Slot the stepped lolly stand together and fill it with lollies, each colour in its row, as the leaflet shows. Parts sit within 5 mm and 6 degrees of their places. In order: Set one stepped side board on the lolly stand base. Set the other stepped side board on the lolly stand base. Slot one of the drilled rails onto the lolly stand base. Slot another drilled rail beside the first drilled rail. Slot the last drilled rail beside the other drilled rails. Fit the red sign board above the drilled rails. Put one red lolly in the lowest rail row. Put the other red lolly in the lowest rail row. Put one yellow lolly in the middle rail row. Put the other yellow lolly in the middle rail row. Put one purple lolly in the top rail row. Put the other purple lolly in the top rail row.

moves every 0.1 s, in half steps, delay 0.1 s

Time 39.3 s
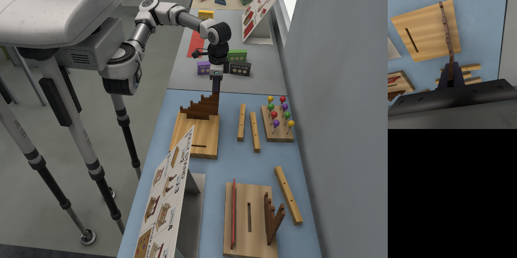C547 R518669464499600500509500600008e453617526

R501508496
R499510498
R500510500
R501510502
R500512500
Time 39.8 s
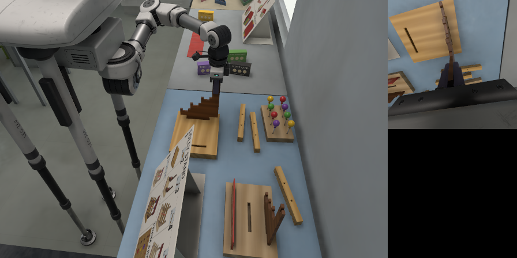C547 R518671463499600500509500600008e454618526

R500512500
R500510500
R500510500500498500500
R500510500
R500510500
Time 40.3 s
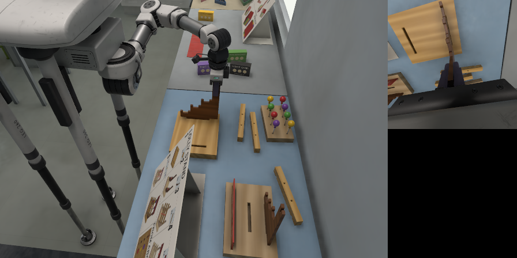C547 R518674463499600500509500600008e454619526

R500512500
hold
R500504500
hold
hold
R500500500500500500500
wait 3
R500500500500500500526
hold
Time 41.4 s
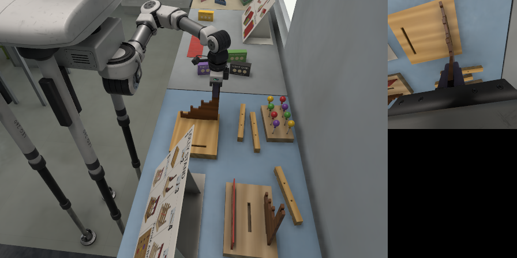C547 R518676463499600500509500600008e454620526

hold
hold
hold
hold
R500494500
R500478500500498500500
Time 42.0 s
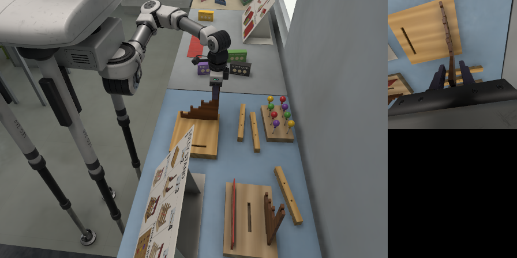C547 R518676463499600500509500600034e454620526

R500454500
R500426500
R501410491500504500500
R508410466500512500500
R516424440500520500500
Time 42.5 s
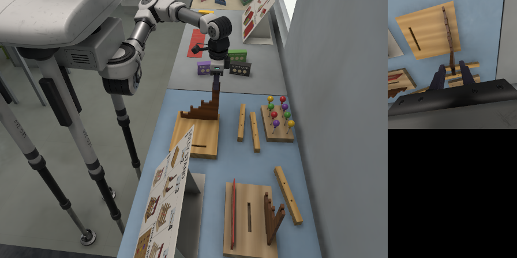C547 R518661463500600500509500600034e454613524

R525448416500528500500
R528470400500534500500
R530488393500536500500
R530498393500536500500
R530502395500536500500
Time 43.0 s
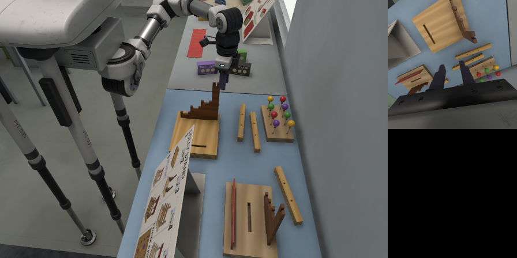C547 R524649441500600500534500594034e473604513

R531504395498536501500
R530506393498536501500
R530508393499536498500
R530506393499536498500
R531506395499536498500
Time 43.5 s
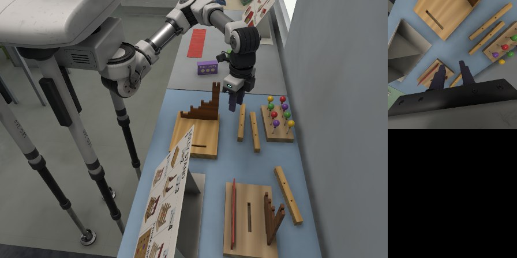C547 R532650416499600500560501580034e496603494

R531506395499536498500
R531508395499536498500
R531506395498536501500
R531506395498536501500
R532508394499536498500
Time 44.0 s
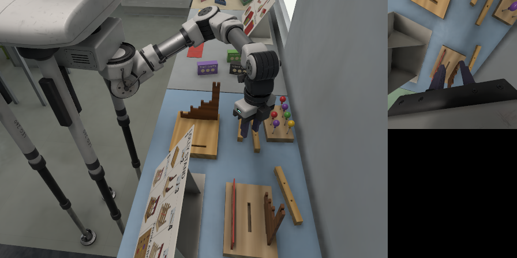C547 R541652385499600500585501553034e512605469

R532508394499538498500
R531508395499536498500
R530506395499536498500
R530508395499536498500
R531510397498536501500
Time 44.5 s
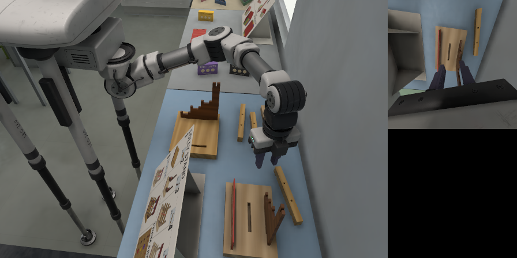C547 R549654357500600501597500522034e519609441

R530514401497534499500
R528516413499530498500
R519520437499522498500
R513522464499512498500
R508518487
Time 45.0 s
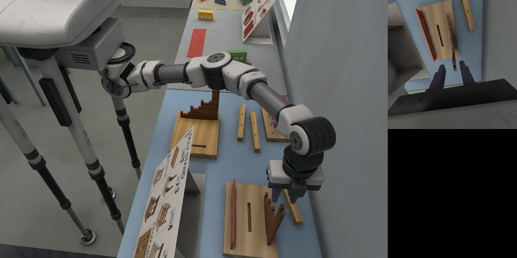C547 R556658334499600501600501494034e516614413

R506512498
R503506501
hold
R500502500500502500500
hold
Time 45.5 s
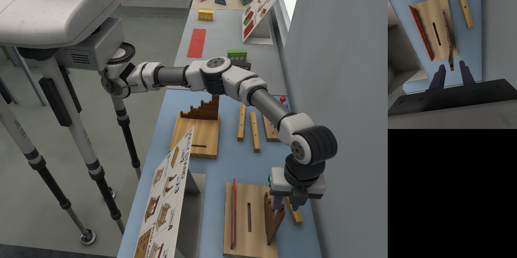C547 R557660332500600500600500492034e516616411

R500500500500500500500
hold
R498506501
R496522499
R495544497500502500500
R497564497
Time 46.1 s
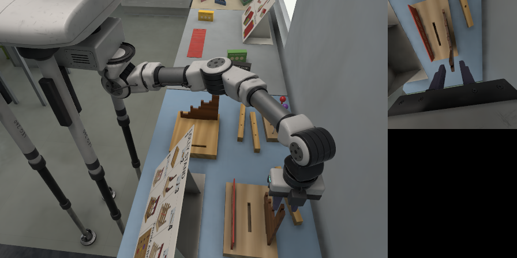C547 R556662332500600500600500492034e517617412

R499570498
R500558500
R500538500
R500518500
hold
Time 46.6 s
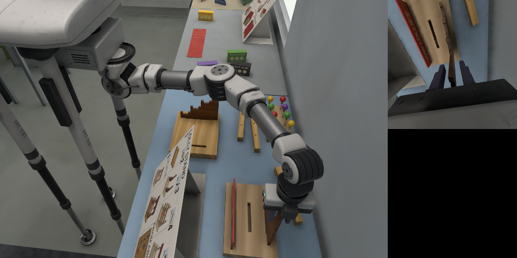C547 R556677332500600500600500491034e519624413

hold
R500500500500500500466
hold
hold
hold
hold
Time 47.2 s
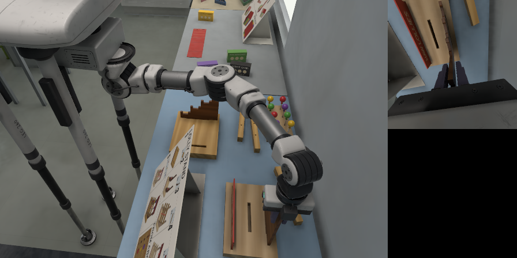C547 R556678331500600500600500491018e519624413

hold
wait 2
R500480500
R499458503
R497438505500498500500
R496428512500492500500
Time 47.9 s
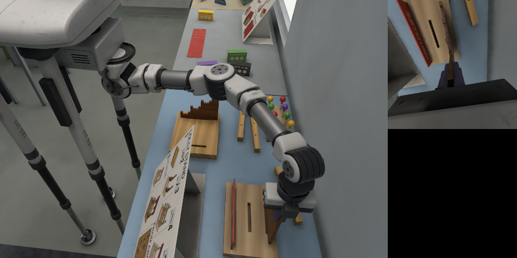C547 R556674332500600500600500491008e519622413

R487422530500480500500
R477424552500470500500
R471434566501466502500
R470446569501464502500
R469458571501462502500
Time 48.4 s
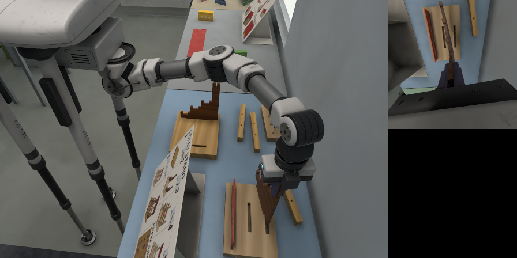C547 R552655341500600500599500510008e518612424

R466464575501462502500
R463468580501462502500
R463474586500462500500
R461482591500462500500
R458490596501464502500e480486599
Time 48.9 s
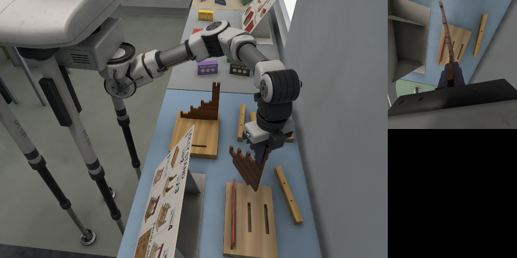C547 R544646359500600499592501540008e517603446

R456498597501464502500
R456508597501462502500e477508596
R459516594503462501500e478526594
R463522590501462502500e473524589
R464526583501462502500
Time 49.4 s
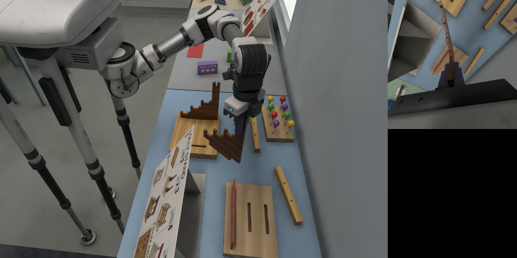C547 R532645384500600499573500569008e510603472

R465530579501462502500
R466532575501462502500
R469534571501464502500
R470536569501464502500
R470538567500464500500
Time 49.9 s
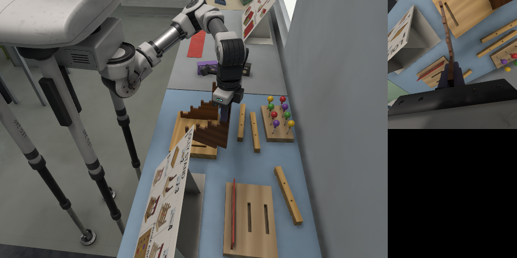C547 R522654406500600499542501591008e499606493

R471538564500464500500
R475540559501466502500
R481540544501474502500
R489534529502482499500
R494524515
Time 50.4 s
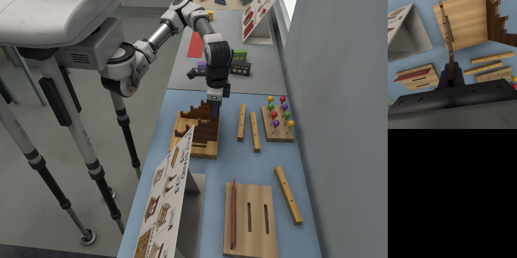C547 R515664422500600499513501599008e486609507

R497514505
R500508500
hold
hold
hold
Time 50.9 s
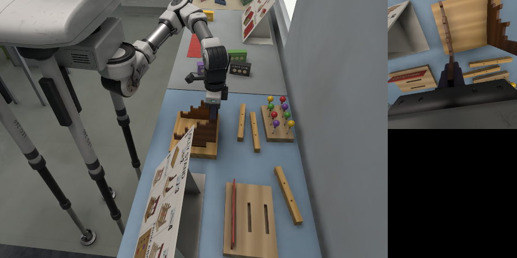C547 R514668423500600500510500600008e485609509

R500502500
R498506501
R498510501499498503500
R500510500
R500510500500500500500
R500510500
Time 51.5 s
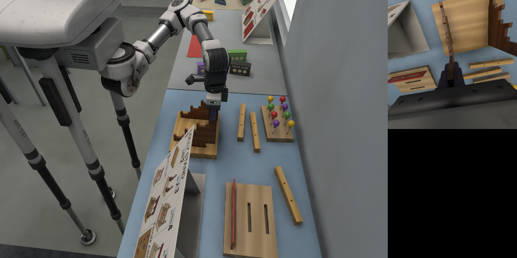C547 R514670424499600499509501600008e485610509

R500510500
R500510500
R500510500
R500512500
R498516501
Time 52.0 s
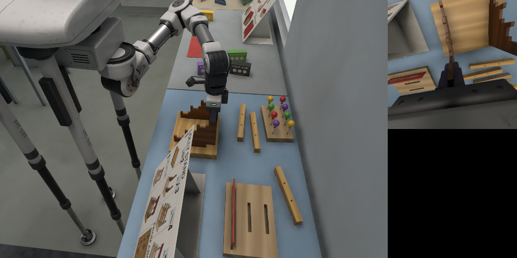C547 R514672424499600500509500600008e486611509

R500500500500500500500
R497498499499500498500
hold
hold
hold
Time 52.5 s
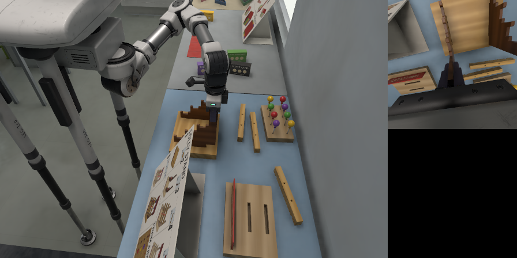C547 R514672424499600500509500600008e485611509

hold
R498500501
R498504501
R498508501
R497512499500500500500
R496516499499500498500
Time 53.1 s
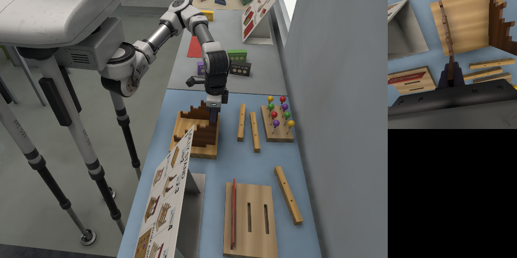C547 R514672424499600500509500600008e485611509

R496520499
R500500500500500500500
R496498499
hold
hold
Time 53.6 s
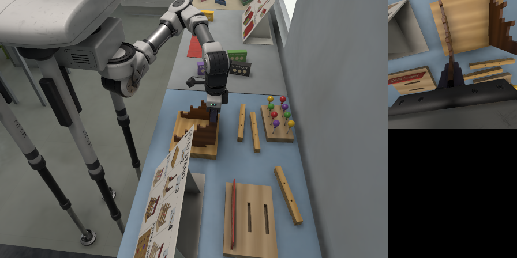C547 R514672423500600500509500600008e486611509

hold
hold
R498502501500500500500
R496506501
R496510501
R498514501500500500500
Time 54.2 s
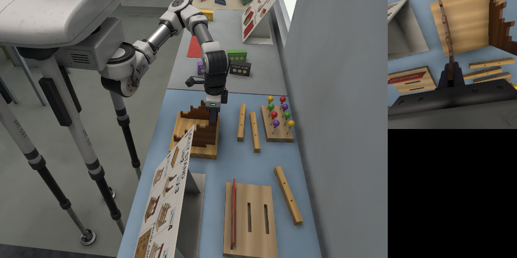C547 R514672424500600500509500600008e485611509

R496518501
R496520499499500498500
R500500500500500500500
R496498501499500498500
R496498501
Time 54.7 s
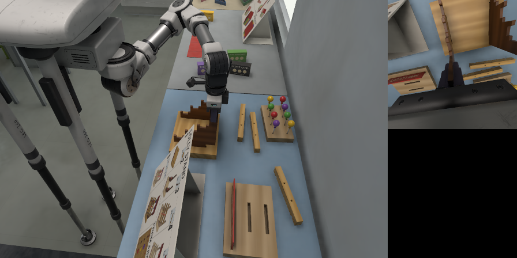C547 R515672424500600500509500600007e486611509

hold
R500502500501500502500
hold
R497500499
R496490499500500500500
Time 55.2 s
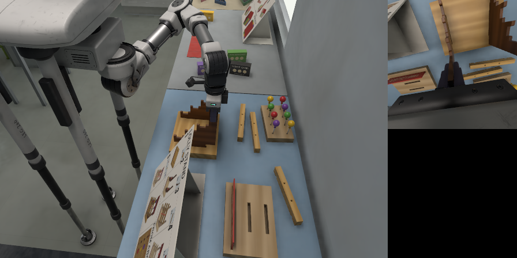C547 R515672424500600500509500600008e485611509

R496480499
R500480500
R502488499
R502494499
R500496500
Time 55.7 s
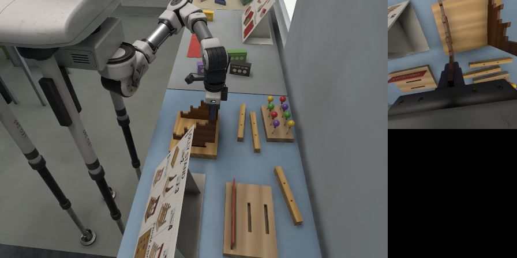C547 R514668424500600500509500600008e484609509

hold
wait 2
R503502501
R504506501
R504508501500502500500
R503510501
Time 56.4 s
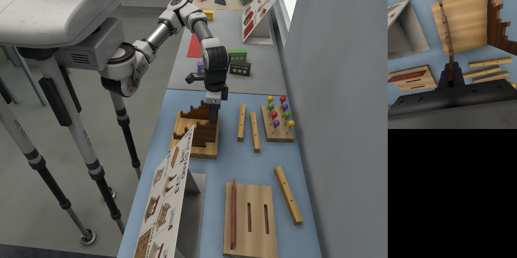C547 R515669424500600500509500600008e484609509

R501510502
R500512500
R500512500
R500512500
R501512502
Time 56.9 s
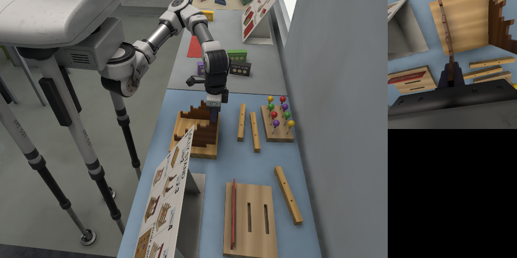C547 R515671424500600499510501599008e485611509

R500510500
R500510500
R500512500
R501512502
R501510502
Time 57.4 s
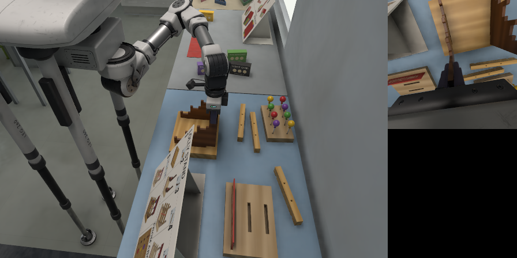C547 R515675424500600499510501600008e485612509

R501508502
hold
hold
R500500500
hold
hold
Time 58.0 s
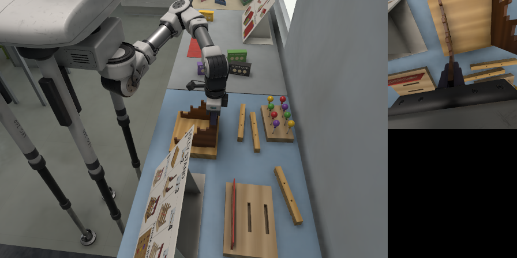C547 R515676424500600499510501600008e485612509

hold
R500500500500500500526
hold
hold
hold
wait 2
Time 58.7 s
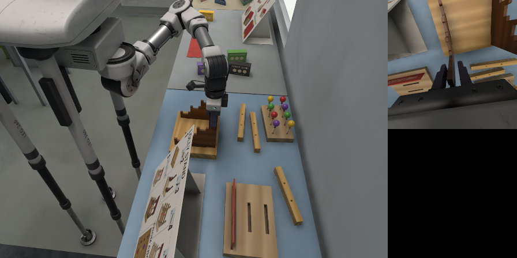C547 R515676424500600499510501600033e486612509

R500496500
R500480500
R500458500
R500428500
R506412494502504499500
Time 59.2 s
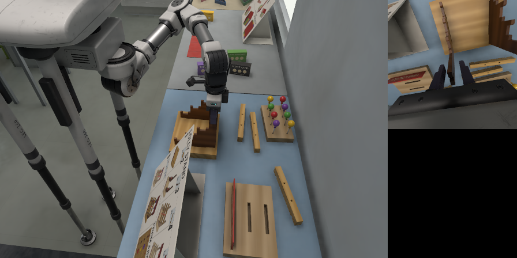C547 R515670424500600499510501600034e485610509

R527414479502514499500
R550432460500524500500
R567460448500532500500
R573486442500536500516
R575508441500536500500
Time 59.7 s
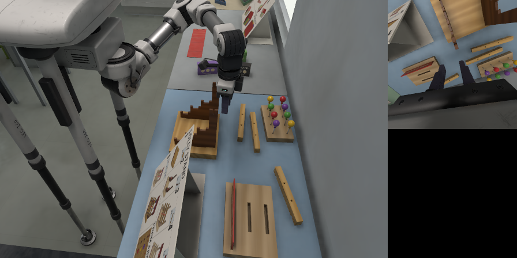C547 R526652415501600500528500596034e491604500

R575520441500536500500
R574534444500536500500
R573544446501536497500
R571556447501536497500
R568564450499538498500
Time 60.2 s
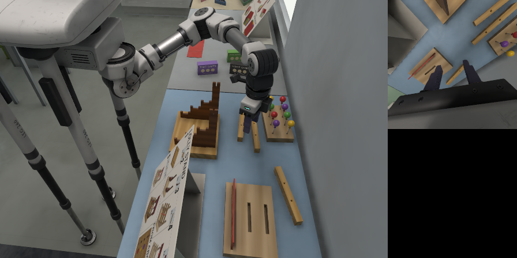C547 R545660401500600500558500582050e507610484

R566574451499538498500
R563578454499536498500
R559580455499536498500
R558578458499536498500
R554574461499538498500
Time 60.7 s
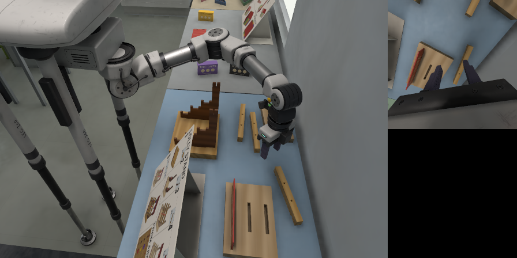C547 R562679389500600500582500558050e518622469

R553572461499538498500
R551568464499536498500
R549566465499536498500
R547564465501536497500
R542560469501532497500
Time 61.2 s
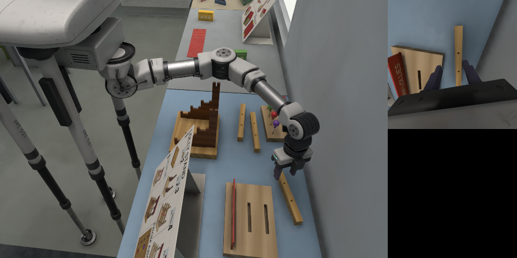C547 R575697379500600500596500528050e523633454

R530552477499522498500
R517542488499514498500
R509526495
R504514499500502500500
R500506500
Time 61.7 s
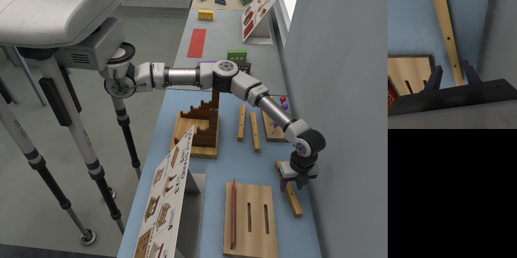C547 R581708375500600500599500513050e524640445

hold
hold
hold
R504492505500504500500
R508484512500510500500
